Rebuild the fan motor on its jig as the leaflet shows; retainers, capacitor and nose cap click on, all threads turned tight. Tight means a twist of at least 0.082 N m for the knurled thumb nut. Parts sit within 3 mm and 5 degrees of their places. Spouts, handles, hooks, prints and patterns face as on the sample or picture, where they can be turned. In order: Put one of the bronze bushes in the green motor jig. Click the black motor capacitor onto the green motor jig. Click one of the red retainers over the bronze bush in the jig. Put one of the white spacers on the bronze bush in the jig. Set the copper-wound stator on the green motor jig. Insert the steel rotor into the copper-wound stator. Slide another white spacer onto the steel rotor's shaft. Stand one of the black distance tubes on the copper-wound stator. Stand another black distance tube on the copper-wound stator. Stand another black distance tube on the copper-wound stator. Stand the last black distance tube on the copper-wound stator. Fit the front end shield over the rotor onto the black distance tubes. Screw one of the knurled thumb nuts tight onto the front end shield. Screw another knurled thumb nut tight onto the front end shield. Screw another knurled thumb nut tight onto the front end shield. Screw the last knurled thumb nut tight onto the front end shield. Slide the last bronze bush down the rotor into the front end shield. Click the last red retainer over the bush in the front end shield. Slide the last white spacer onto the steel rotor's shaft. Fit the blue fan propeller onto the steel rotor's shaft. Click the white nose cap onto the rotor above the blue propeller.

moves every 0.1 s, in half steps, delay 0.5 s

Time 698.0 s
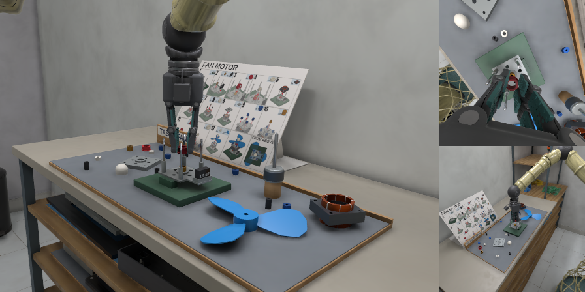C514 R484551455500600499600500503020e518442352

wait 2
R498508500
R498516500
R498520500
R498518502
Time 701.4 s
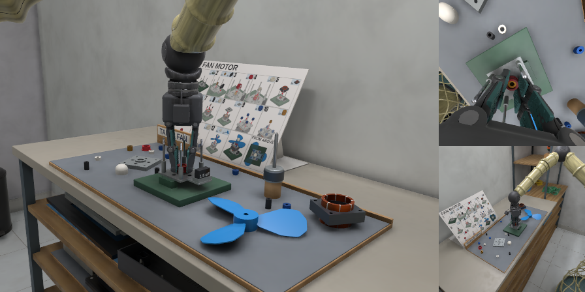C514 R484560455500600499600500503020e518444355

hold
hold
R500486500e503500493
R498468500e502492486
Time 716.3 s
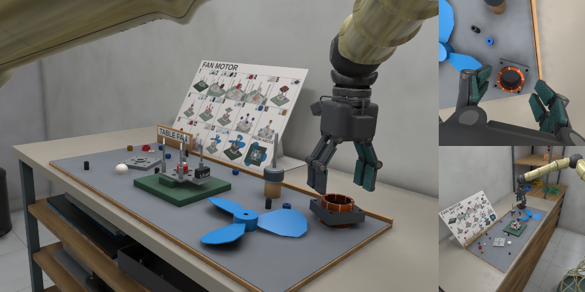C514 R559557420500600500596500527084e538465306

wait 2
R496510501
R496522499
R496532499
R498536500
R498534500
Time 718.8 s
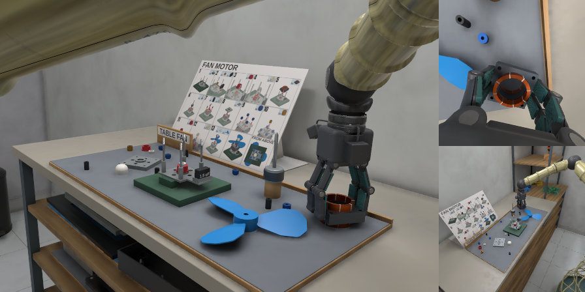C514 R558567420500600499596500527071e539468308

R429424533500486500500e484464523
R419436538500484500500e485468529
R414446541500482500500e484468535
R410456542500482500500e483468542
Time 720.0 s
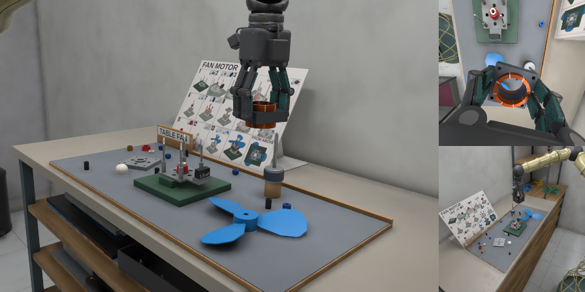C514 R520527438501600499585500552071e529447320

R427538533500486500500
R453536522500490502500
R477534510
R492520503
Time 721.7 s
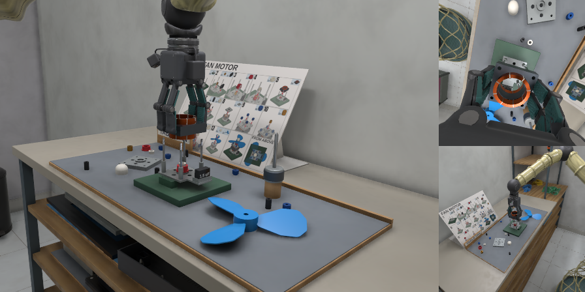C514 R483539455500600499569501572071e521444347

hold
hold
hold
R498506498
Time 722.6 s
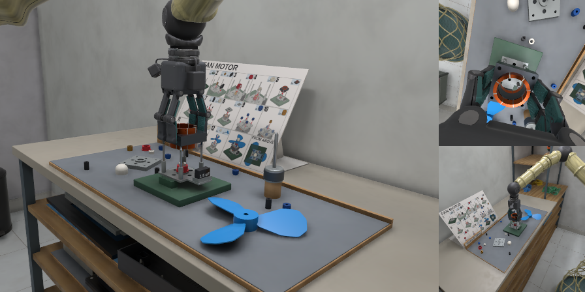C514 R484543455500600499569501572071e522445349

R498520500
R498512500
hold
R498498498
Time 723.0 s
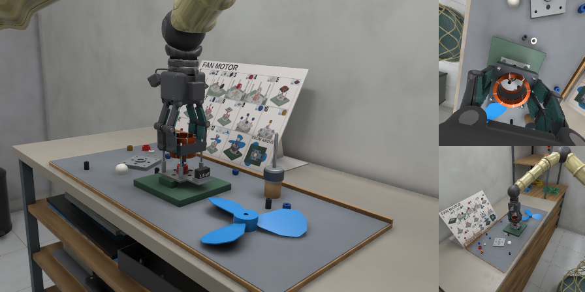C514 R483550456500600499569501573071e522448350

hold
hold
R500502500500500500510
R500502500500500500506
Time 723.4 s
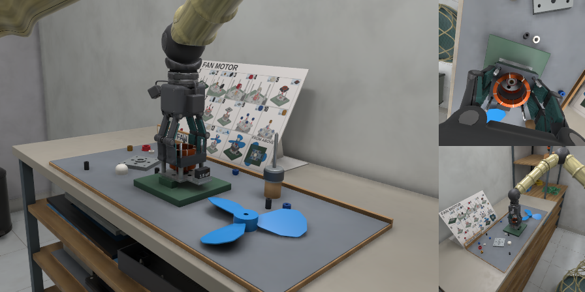C514 R483555455500600500569500573071e523450352

hold
hold
hold
hold
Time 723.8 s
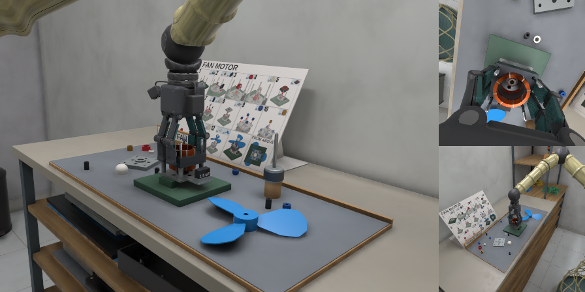C514 R483555455500600500569500573071e523449352

R498490500
R498478500
R498456500e498488486
R500440500e497484482
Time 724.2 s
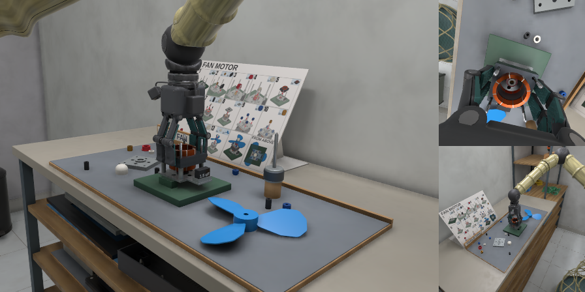C514 R483555455500600500569500573077e523450352

R500442500e495480485
R502454500e494484489
R512468500e498492488
R528478499500500498500e504498485
R554480495e510502476
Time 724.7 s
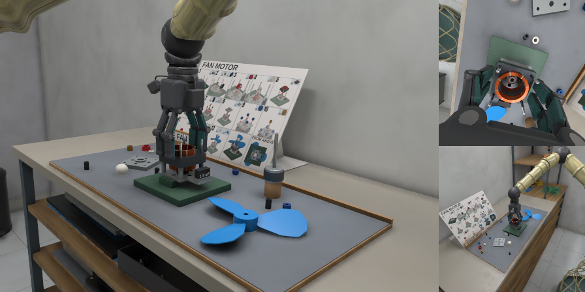C514 R483551455500600500569500573078e522448350

R578478493499500496460e517508467
R596478489501500496460
R600478491501500496462
R600478491499500494500e513510471
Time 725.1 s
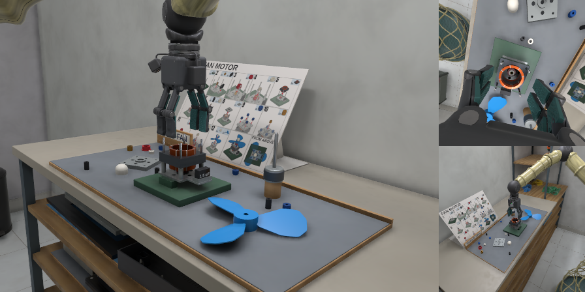C514 R485540455500600500569500573077e522445347

R598478491499500494500e512512476
R586484491499500494500e511510480
R570490494
R546502496
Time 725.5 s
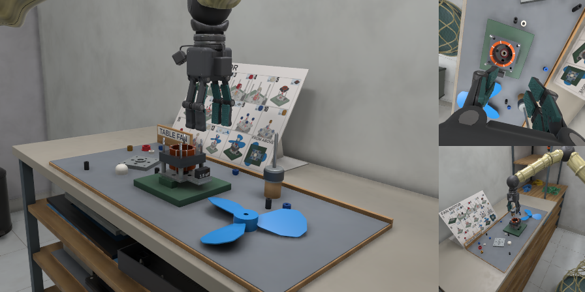C514 R500536454502600500569498573049e525446340

R522510498
R508506501
hold
hold
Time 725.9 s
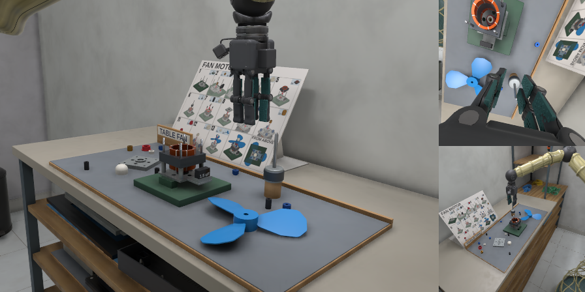C514 R523531452505600500569496573034e528449334

hold
hold
hold
hold
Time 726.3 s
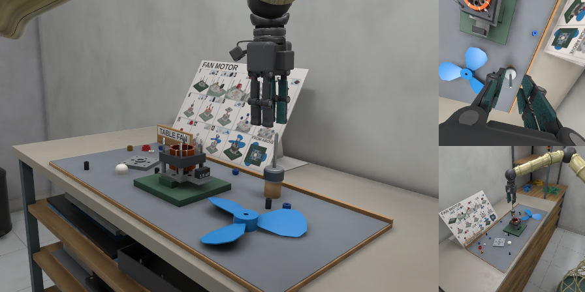C514 R528532452506600500569496573034e529450334

hold
R504514499501500506500
R508528499500500510500
R508544499499500508500
R502550502e511526506
R498548500
R498536500
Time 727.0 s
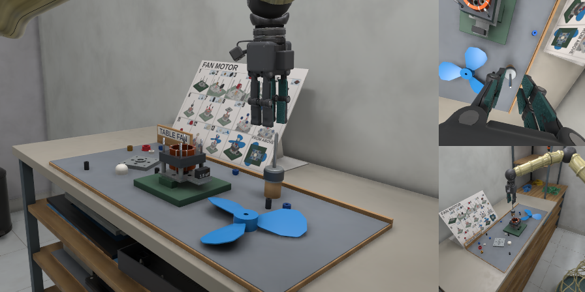C514 R528532452506600500569496573034e529451334

R500522500
R498512500
hold
hold
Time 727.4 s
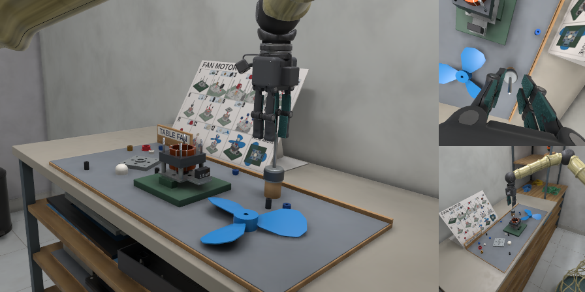C514 R530541452501600500569500573034e531455335

R500498500500500500466
hold
hold
hold
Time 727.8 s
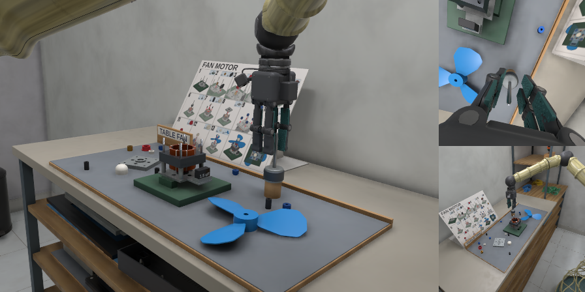C514 R530547452501600500569500573034e532457336

hold
hold
hold
hold
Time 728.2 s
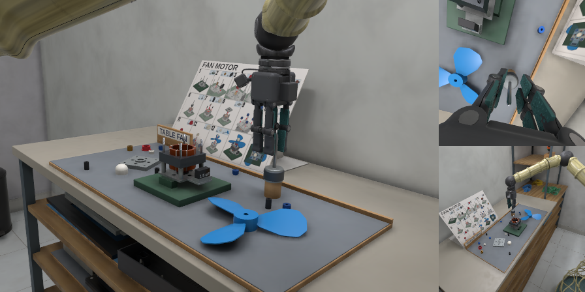C514 R530547452501600500569500573020e532457336

R498488500
R498476498
R498454498
R498440500e494484491
R496440501
R492454501
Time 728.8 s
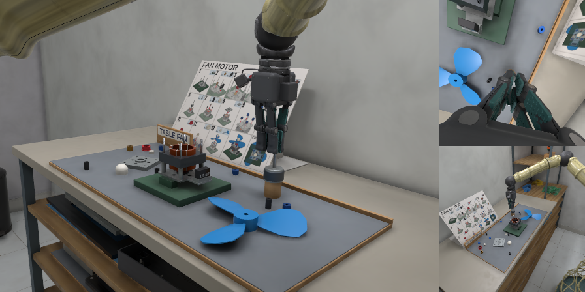C514 R530547452501600500569500573007e532457336

R474460504
R454458506
R435446509
R420440510e480468512
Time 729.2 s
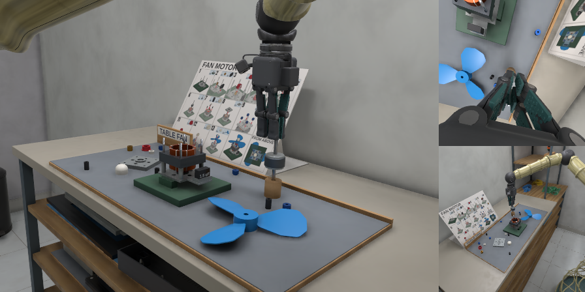C514 R529538452501600500569500573007e531454334

R415438513
R415442513
R411446511
R409450512e473468521
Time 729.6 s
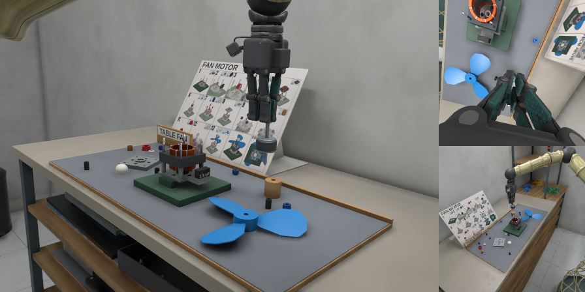C514 R523530452501600500569500573007e529450334

R409462512
R415478513500498502500
R431502510
R448520507500500500500
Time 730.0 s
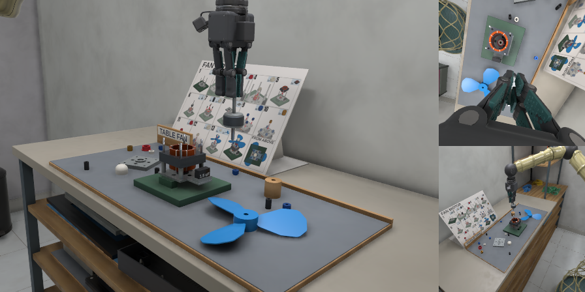C514 R505518455501600500569500573007e523442337

R472534505e498506521
R488534502e505514515
R496520501e503508508
hold
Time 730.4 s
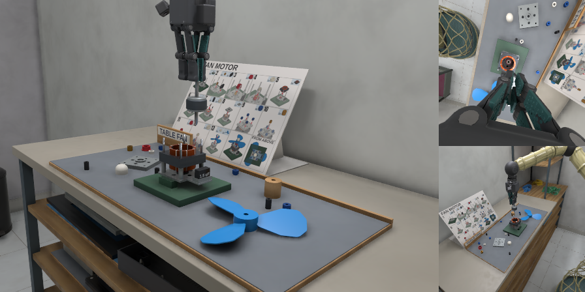C514 R486512457500600500568500573007e517436342

hold
hold
hold
hold
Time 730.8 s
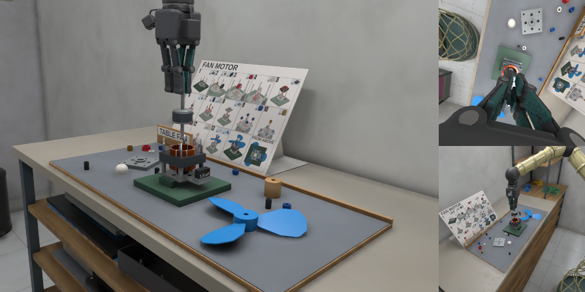C514 R480520458500600500568500573007e516436346

hold
R500510498
R502526498
R502542498
R500546500
R498540498e508518511
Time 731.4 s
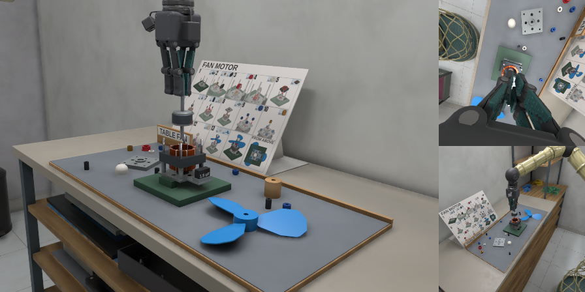C514 R480520458500600500568500573007e517437346

R498532498
R500520498
R498508500
R498500500
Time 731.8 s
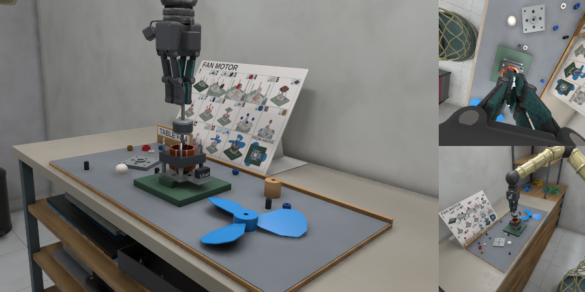C514 R481526458500600500568500573007e517438347

hold
hold
R500510498
R498524500
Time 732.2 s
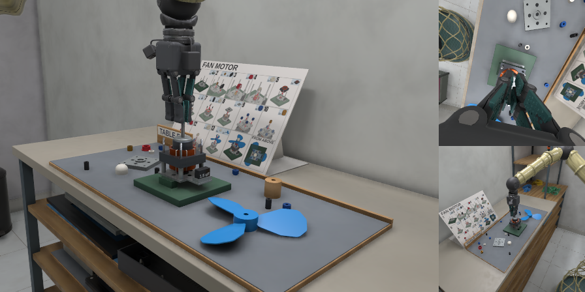C514 R481534458500600500568500573007e519441349

R498526500
R498518500
R498506498
hold
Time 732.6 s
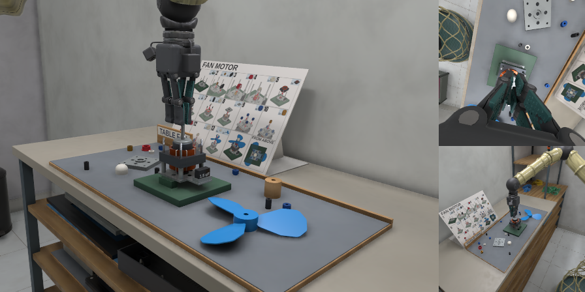C514 R481535458500600500568500573007e519441349

hold
hold
R500500500500500500510
R500500500500500500507
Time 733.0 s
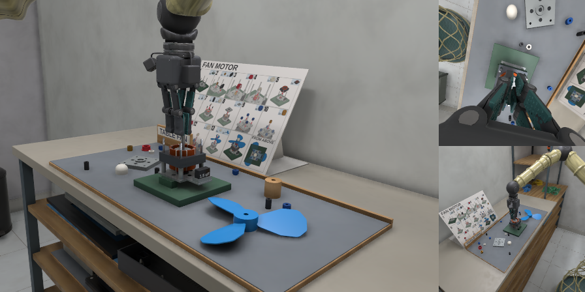C514 R481541458500600500568500573007e519443351

hold
R498500500
hold
hold
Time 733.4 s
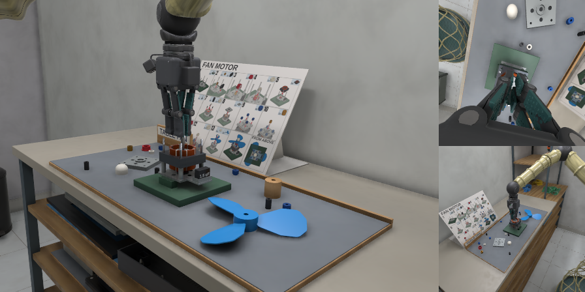C514 R481541458500600500568500573007e519443351

hold
hold
hold
R500490500
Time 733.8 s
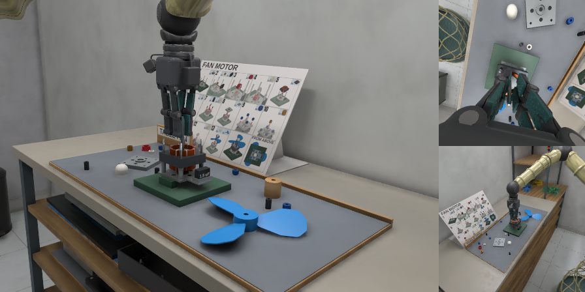C514 R481541458500600500568500573014e519443351

R500480500
R498460500e498492490
R498442500e496486487
R500434500e493480483
R498434498e491478485
R498450500e492484491
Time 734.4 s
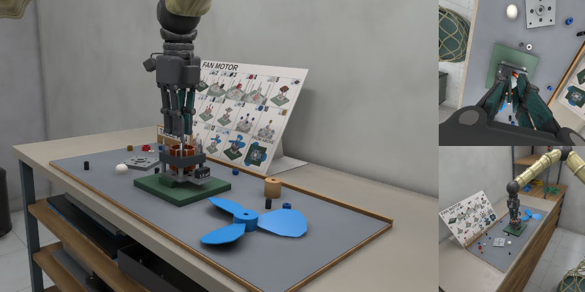C514 R481540458500600500568500573014e519443351

R497472505
R490500526500504500500
R482522548500506500500
R471542568498508500500
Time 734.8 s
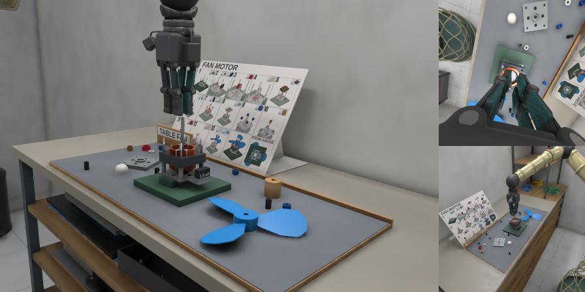C514 R481528458500600500568500573014e518440348

R467550581500510500500e469520591
R466552585500510500500e467526593
R464552585502510500508e463528592
R464552587502510500500e461530590
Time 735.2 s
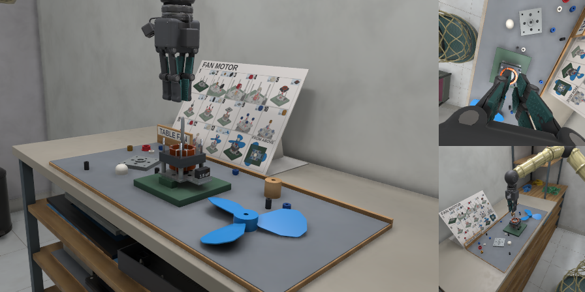C514 R479524461500600500570500572014e516437348

R464552587502510500500e459534588
R466552587502510500500e456538585
R466554585502510500500e454544583
R464554585502510500500e451546582
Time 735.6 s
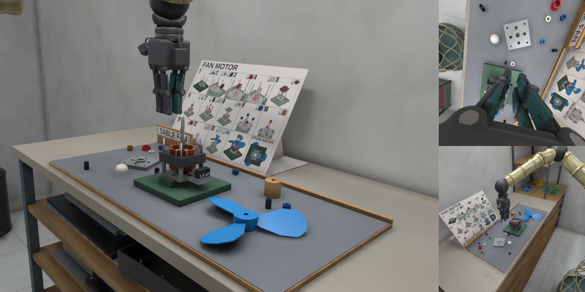C514 R472534479500600499574501567014e509441367

R466554585502510498500e449550580
R467552581502510498500
R472550572502508500500
R479540552502506500500
